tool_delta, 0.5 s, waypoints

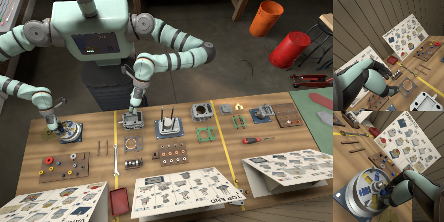R -517 891 319, 0 100 -2, 15 -2 -99, 9, tips 12 24 104, 13 52 106, 6 38 53. L -119 686 355, -26 97 1, 3 0 100, 30, tips 13 -18 105, 18 -61 105, 4 -60 105. Base. Camera 965, 4 89 44, 100 -5 0

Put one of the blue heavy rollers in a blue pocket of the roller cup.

R500500494500500500503t500498500i499504500m500499501 L500500500500500500501t500500500i500500500m500499500 B500500500
